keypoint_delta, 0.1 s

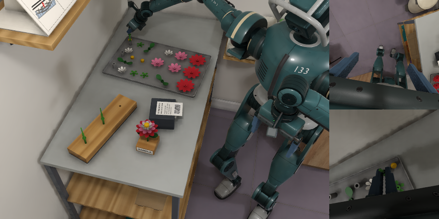R -190 1097 1490, -48 83 30, 53 0 85, 7. L 307 797 561, 0 100 0, -69 0 73, 110. Base. Camera 1197, 0 76 65, 100 0 0

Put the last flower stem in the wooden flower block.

R500492500504500506496500494 L500500500 B500500500
